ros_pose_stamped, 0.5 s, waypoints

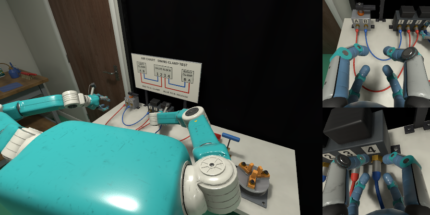R 656 9 53, 84 -2 -55, -52 -37 -77, 38, tips 0 -25 123, 23 0 123, 0 26 123, -26 0 123. L 502 326 216, 80 -24 -55, 19 -77 61, 37, tips 0 25 123, 25 0 123, 0 -25 123, -25 0 123. Base. Camera -197 -227 719, 80 24 -55, 27 -96 -4
right_pose: {position: {x: 0.6565, y: 0.0092, z: 0.0530}, orientation: {x: -0.726, y: 0.497, z: -0.398, w: 0.259}}
right_gripper: {position: 0.0376}
right_thumb: {thumb_x: 0.0000, thumb_y: -0.0247, thumb_z: 0.1233}
right_index: {index_x: 0.0233, index_y: 0.0000, index_z: 0.1228}
right_middle: {middle_x: 0.0000, middle_y: 0.0264, middle_z: 0.1233}
right_ring: {ring_x: -0.0262, ring_y: 0.0000, ring_z: 0.1234}
left_pose: {position: {x: 0.5016, y: 0.3257, z: 0.2163}, orientation: {x: 0.849, y: 0.230, z: 0.406, w: 0.250}}
left_gripper: {position: 0.0370}
left_thumb: {thumb_x: 0.0000, thumb_y: 0.0249, thumb_z: 0.1234}
left_index: {index_x: 0.0253, index_y: 0.0000, index_z: 0.1232}
left_middle: {middle_x: 0.0000, middle_y: -0.0255, middle_z: 0.1233}
left_ring: {ring_x: -0.0253, ring_y: 0.0000, ring_z: 0.1234}
base: {forward: 0.0000, left: 0.0000, turn_left: 0.000}

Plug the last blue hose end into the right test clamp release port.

right_pose: {position: {x: 0.6154, y: -0.0099, z: 0.1194}, orientation: {x: -0.740, y: 0.477, z: -0.398, w: 0.257}}
right_gripper: {position: 0.0371}
right_thumb: {thumb_x: 0.0000, thumb_y: -0.0254, thumb_z: 0.1234}
right_index: {index_x: 0.0252, index_y: 0.0000, index_z: 0.1233}
right_middle: {middle_x: 0.0000, middle_y: 0.0256, middle_z: 0.1233}
right_ring: {ring_x: -0.0253, ring_y: 0.0000, ring_z: 0.1235}
left_pose: {position: {x: 0.5014, y: 0.3257, z: 0.2164}, orientation: {x: 0.848, y: 0.230, z: 0.406, w: 0.250}}
left_thumb: {thumb_x: 0.0000, thumb_y: 0.0250, thumb_z: 0.1234}
left_index: {index_x: 0.0255, index_y: 0.0000, index_z: 0.1231}
left_middle: {middle_x: 0.0000, middle_y: -0.0260, middle_z: 0.1235}
left_ring: {ring_x: -0.0253, ring_y: 0.0000, ring_z: 0.1237}
base: {forward: 0.0001, left: 0.0000, turn_left: 0.000}
